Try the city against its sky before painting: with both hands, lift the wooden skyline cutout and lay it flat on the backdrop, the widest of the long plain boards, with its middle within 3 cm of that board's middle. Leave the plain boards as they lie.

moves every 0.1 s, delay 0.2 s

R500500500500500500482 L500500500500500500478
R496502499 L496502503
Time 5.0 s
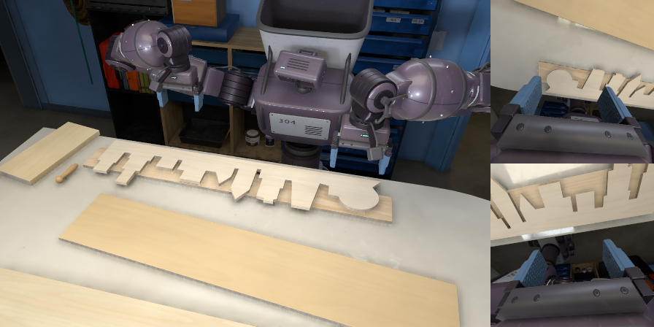C537 R454642500500600500403500523094e400628560 L560640428500600500403500525094e640609460

R491506498 L490505507
R482511496 L479511514
R473517494 L470516521
R468521493 L465520525
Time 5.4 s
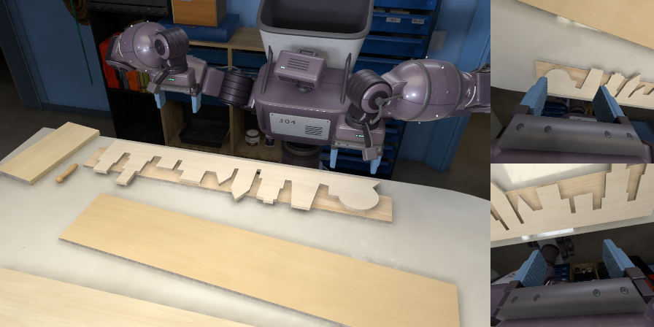C537 R452643499500600500403500523090e400629561 L557641430500600500403500525072e639609459

R467522493 L463521526e474495493
R468522493500501501500 L463522525e472493494
R468523493 L464522525
R469524493 L465523525
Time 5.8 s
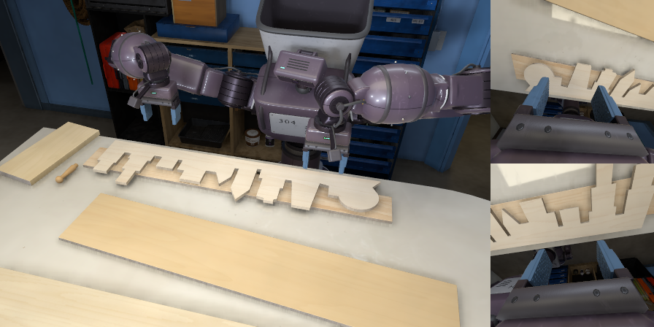C537 R439652496501600500403501523076e399633568 L542650440500600500403500525072e629608456

R470525493 L466525524
R472527494 L467527524
R474529495 L468530523
R478531495 L471532520e466505495
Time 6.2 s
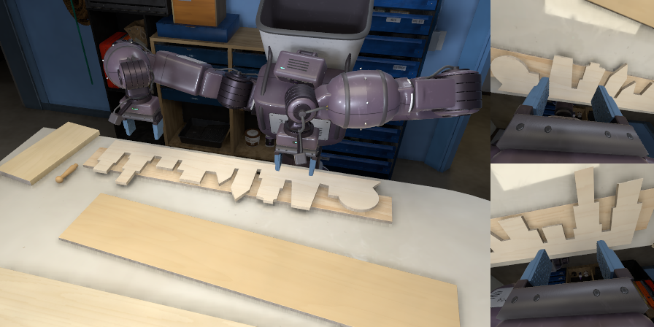C537 R426663493500600500403500524076e399636573 L527660451500600500403500525072e616608453

R482531496 L476534516e472505496
R489526498 L484530511e479507496
R495519499 L492523506e489509495
R499510499 L497512501
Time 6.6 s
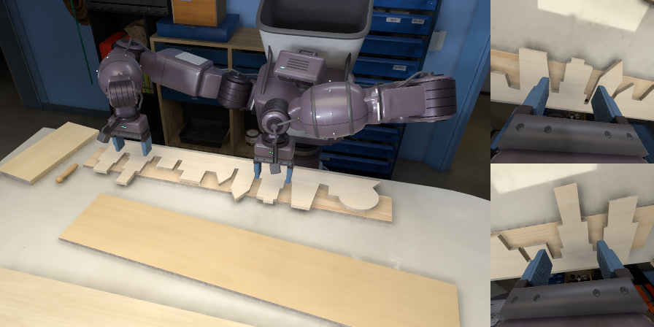C537 R417677491500600500403500524076e399637576 L515676459501600500403500525072e600611450

L500504501
R500501501
hold
hold
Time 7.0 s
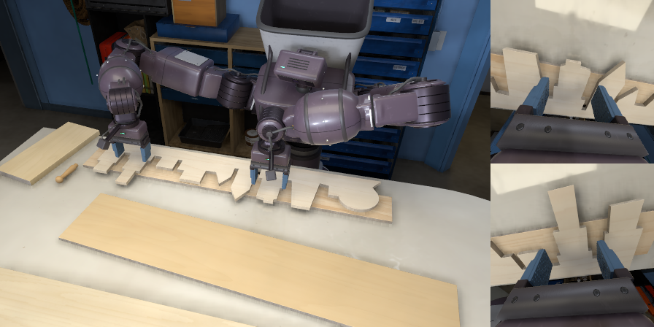C537 R416679491500600500403500524076e399637576 L515678460500600500403500525072e599612449

hold
hold
R500499500
L500500500
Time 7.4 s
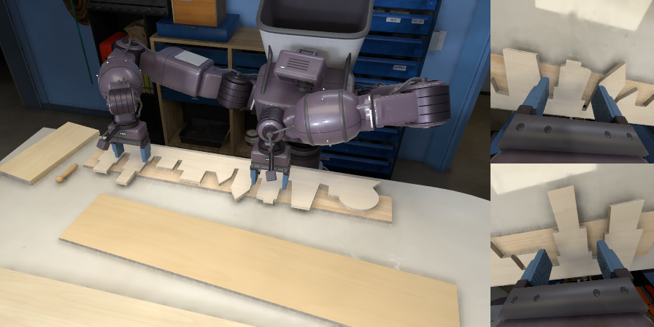C537 R416680491500600500403500524076e399637576 L515679459500600500403500525072e599612449

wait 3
R500507499 L499508501
R500513499 L498516501500501500500
R500517499 L498521501
R500517499 L498519500
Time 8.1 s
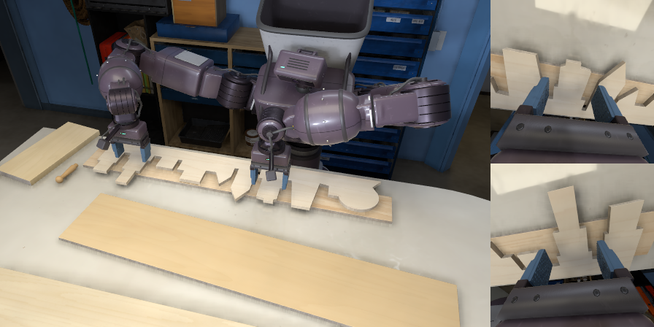C537 R416681490500600500403500524076e399637576 L515681460500600500403500525072e598614448

R500513500 L499515500
R500508500 L500510501
R500504501
R500502500 L500502500
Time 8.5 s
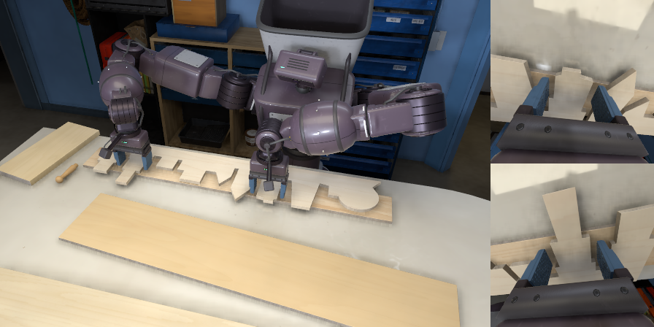C537 R416687490500600500403500524076e399637576 L514688460500600500403500526072e596617446

hold
R500500500500500500460 L500500500500500500460
R500500500500500500460 L500500500500500500460
R500500500500500500460 L500500500500500500460
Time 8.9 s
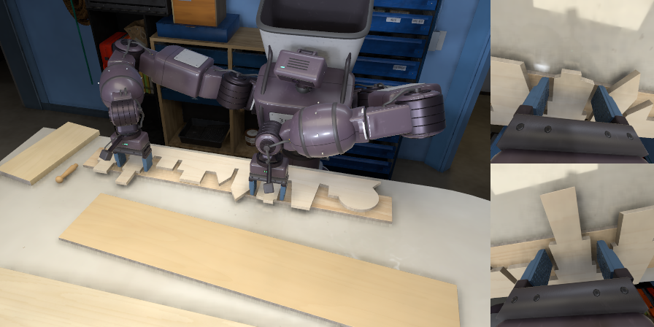C537 R416688490500600500403500524076e399637576 L514689460500600500403500526072e596617446

R500500500500500500460 L500500500
R500500500500500500490
R500500500500500500490 L500500500500500500460
R500499500500500500490 L500499500500500500490
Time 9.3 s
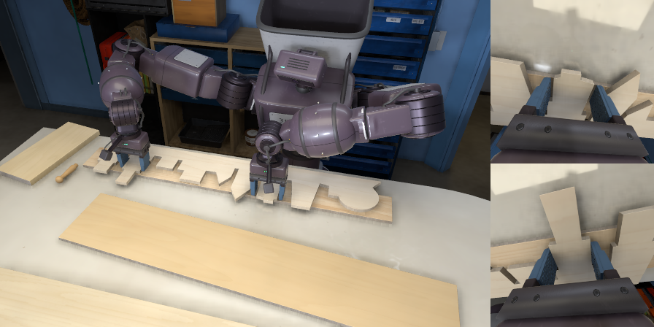C537 R416688490500600500403500524058e399637576 L514689460500600500403500526057e596617446

R500496500 L500495500500500500490
R500491500 L500490500500500500490
R501483500e499503499 L500483500e503490505
R501479500 L500479500e503488506
